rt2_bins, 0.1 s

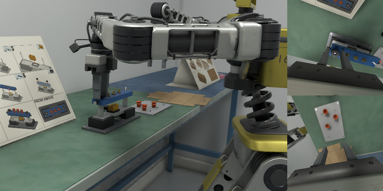R 300 -292 167, 0 0 -100, 92 -39 0, 51. L 451 59 111, 0 0 -100, -30 -95 0, 34. Base. Camera 255 1020 331, 7 -97 -22, -100 -8 5

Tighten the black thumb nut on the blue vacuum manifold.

0 128 128 128 128 128 128 138 128 128 128 128 128 170 175 128 128 128
